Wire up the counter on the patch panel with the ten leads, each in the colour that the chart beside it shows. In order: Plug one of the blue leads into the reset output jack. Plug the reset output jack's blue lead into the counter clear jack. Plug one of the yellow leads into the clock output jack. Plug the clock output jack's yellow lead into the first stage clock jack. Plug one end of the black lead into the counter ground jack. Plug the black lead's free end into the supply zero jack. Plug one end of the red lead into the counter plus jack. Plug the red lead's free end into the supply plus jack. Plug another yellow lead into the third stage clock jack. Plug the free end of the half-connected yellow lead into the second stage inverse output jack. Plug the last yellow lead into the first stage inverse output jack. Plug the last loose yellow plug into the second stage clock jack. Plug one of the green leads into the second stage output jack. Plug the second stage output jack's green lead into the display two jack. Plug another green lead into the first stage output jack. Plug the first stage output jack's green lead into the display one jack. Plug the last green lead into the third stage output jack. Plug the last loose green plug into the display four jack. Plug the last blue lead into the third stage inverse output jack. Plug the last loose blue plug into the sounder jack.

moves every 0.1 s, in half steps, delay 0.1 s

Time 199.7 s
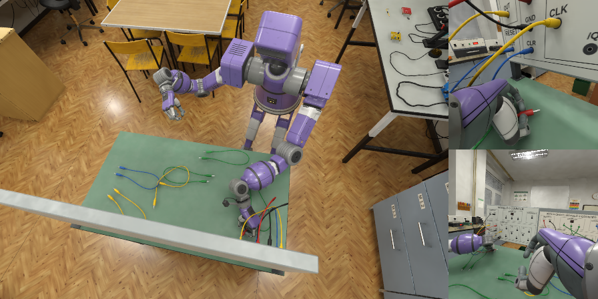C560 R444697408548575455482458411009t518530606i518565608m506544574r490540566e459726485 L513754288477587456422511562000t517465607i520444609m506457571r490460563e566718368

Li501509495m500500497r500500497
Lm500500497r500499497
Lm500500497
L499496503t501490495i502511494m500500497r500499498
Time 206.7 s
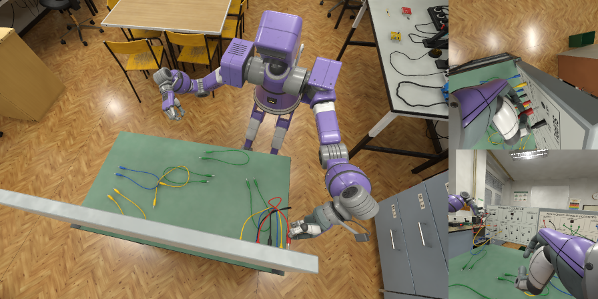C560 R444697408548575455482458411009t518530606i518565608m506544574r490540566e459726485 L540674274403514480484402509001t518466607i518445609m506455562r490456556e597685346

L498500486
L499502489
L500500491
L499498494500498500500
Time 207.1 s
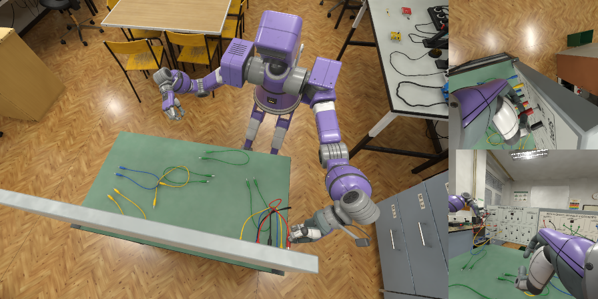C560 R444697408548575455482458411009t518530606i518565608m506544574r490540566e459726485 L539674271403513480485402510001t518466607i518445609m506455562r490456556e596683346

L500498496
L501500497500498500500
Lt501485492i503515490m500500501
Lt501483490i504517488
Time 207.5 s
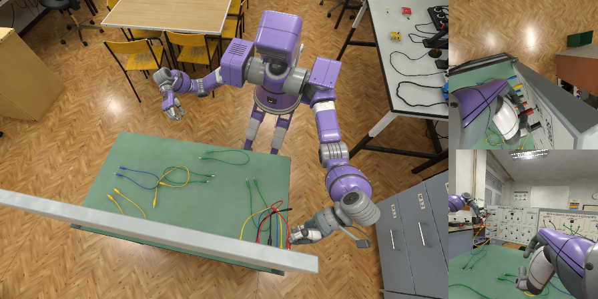C560 R444697408548575455482458411009t518530606i518565608m506544574r490540566e459726485 L539674271403513479484402509001t519466607i518445609m506455562r490456556e596682346

Lt502481488i505519486
Lt502479486i505520484
L500498500t503477484i506522482
Lt503475483i506523481
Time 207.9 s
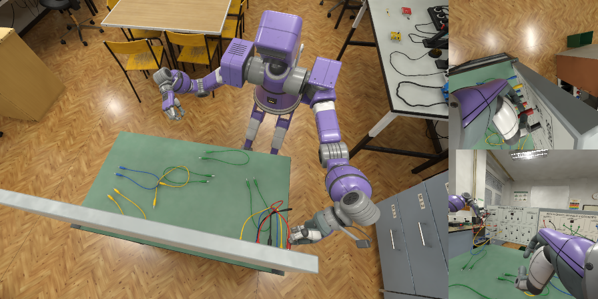C560 R444697408548575455482458411009t518530606i518565608m506544574r490540566e459726485 L539674270403513479484402509000t518465607i518445609m506455563r490456556e596682346

hold
hold
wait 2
L499500494498496501500
L499498489496490502500
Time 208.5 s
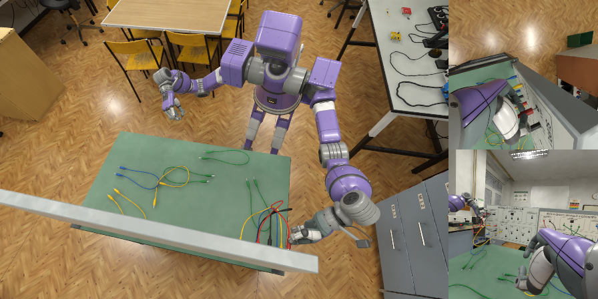C560 R444697408548575455482458411009t518530606i518565608m506544574r490540566e459726485 L539674270403513479484402509000t519465607i518445609m506455563r490456556e596682346

L498498486495488504500
L498498486497488504500
L498498487
hold
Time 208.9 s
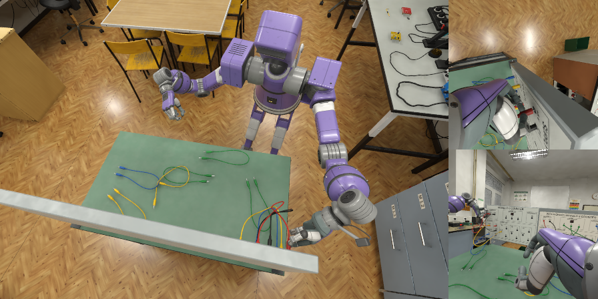C560 R444697408548575455482458411009t518530606i518565608m506544574r490540566e459726485 L539674268405511472486402510000t518464607i518444610m506455563r490456556e596684346

hold
hold
hold
hold
L500498500t502486492i503515490
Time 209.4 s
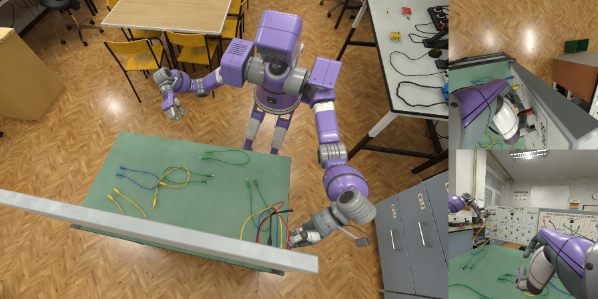C560 R444697408548575455482458411009t518530606i518565608m506544574r490540566e459726485 L539674268405511471485402510000t517464607i518444610m506455563r490456556e595684346

L500500504t500499499i500502499
L502500514t500501500i500499500
L504500522t500502500i500498500
L499502525t500502500i500498500
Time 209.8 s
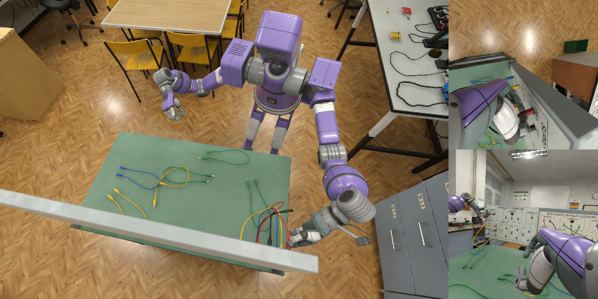C560 R444697407548575455482458411009t518530606i518565608m506544574r490540566e459726485 L539674268405511470486402510001t518465607i518444610m506455563r490456556e596685346

L494502516t500503500i500497500
L494502507t500505500i499493499m500501505r500502504
L499502503t499502499i499495498m500502507r500501505
Lt500501499m500502508r500501505
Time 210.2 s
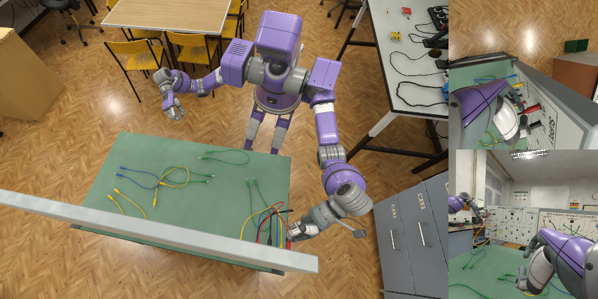C560 R444697408548575455482458411009t518530606i518565608m506544574r490540566e459726485 L538674272405511471486402510006t518468607i518440610m506455564r490457556e597688347

Lt500496500i501506499m500500507r500502507
Lt500495500i501506500r500502506
Lm500499503
Li501506500
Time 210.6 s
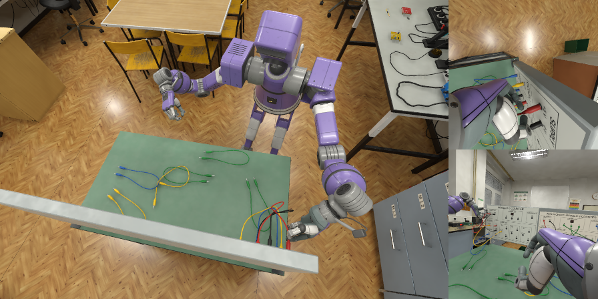C560 R444697408548575455482458411009t518530606i518565608m506544574r490540566e459726485 L538674272405511471486402510003t518467607i518441608m506457573r490460565e597689347

Li500506500
Lt500499500i500506499
Lt500498500i500501499
Lt501496497i502506496m500500499r500500499
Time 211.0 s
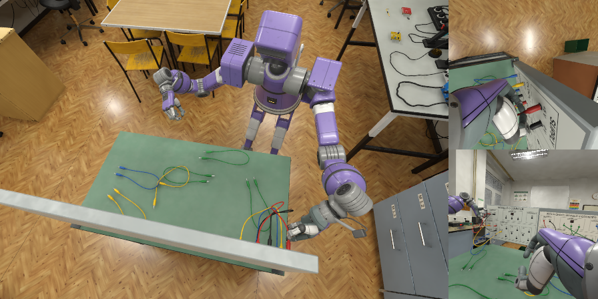C560 R444697408548575455482458411009t518530606i518565608m506544574r490540566e459726485 L538674272405511471486402510000t517464607i519446609m506456574r490460566e597689347

Lt501490494i502511493m500500497r500500497
Lt502486491i503516490
L499500498t502486492i502515490m500500497r500500497
L498498492t502486492m500500497r500500497
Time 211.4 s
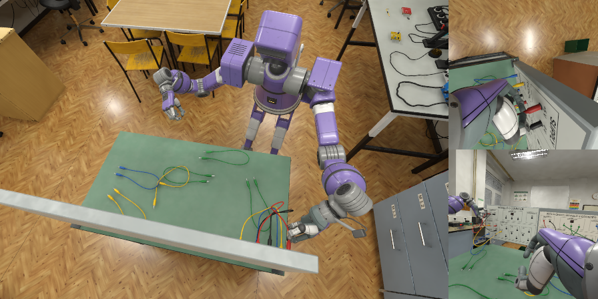C560 R444697408548575455482458411009t518530606i518565608m506544574r490540566e459726485 L538674273405511471486402510000t518463605i520448608m506456572r490460564e597689347

L498498486t502485492i503515490m500500497
L496500482t503485491m500500497r500500497
L494500478500500500500i503516489m500500497r500499497
L494500474m500500497
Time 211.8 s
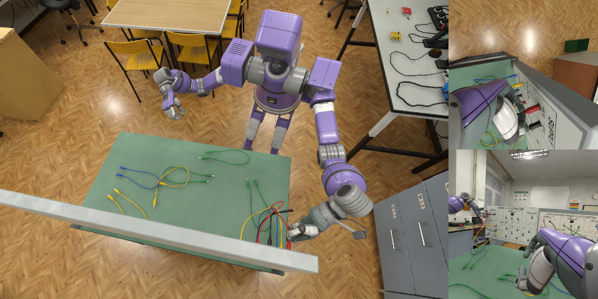C560 R444697408548575455482457411009t518530606i518565608m506544574r490540566e459726485 L538674272405511471485402510000t516462605i519448607m506456568r490460561e596687347

L493500472t504485492m500500497r500499497
hold
L496500473m500499498r500499498
hold
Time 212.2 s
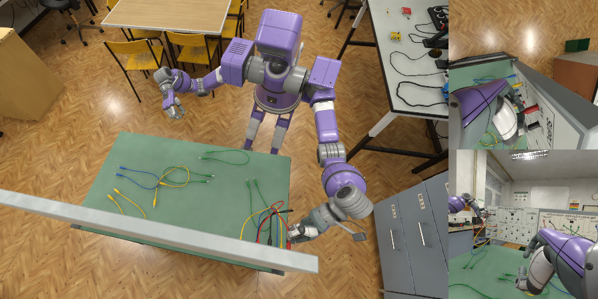C560 R444697409548575454483457411009t518530606i518565608m506544574r490540566e459726485 L538674271405512471485402509000t514462604i519448607m506456565r490458557e595686346

hold
L498500487500500500500t505487494i503514491
L500500500t504495498i501504496m500501504r500501504
L499500503t503505501i499492499m500501507r500502508
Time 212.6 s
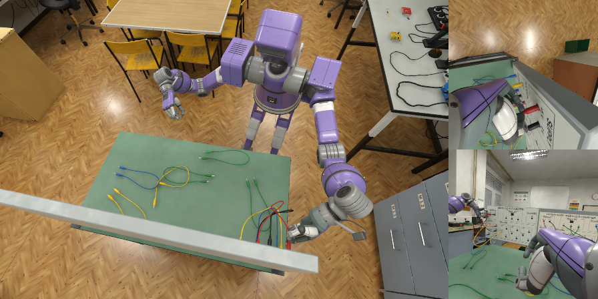C560 R444697408548575455482457411009t518530606i518565608m506544574r490540566e459726485 L538674271405511470485402509000t515462604i519448607m506456564r490458557e596687346

Lt503508503i499488501m500501509r500501507
Lt502509503i498487501r500501506
L501500502t501506502i499493501m500501503
L511498510500502500500t500502500i499498500m500500502
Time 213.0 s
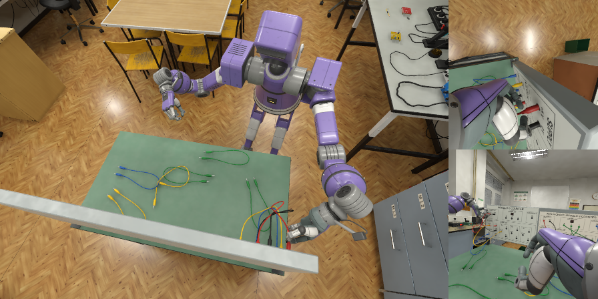C560 R444697407548575455482458411009t518530606i518565608m506544574r490540566e459726485 L538674271405511471485402509009t517470607i518436608m506457573r490460565e596687346

L526496523i500501500r500500501
L549494543
L561494559
L551484580494506496500e564534514
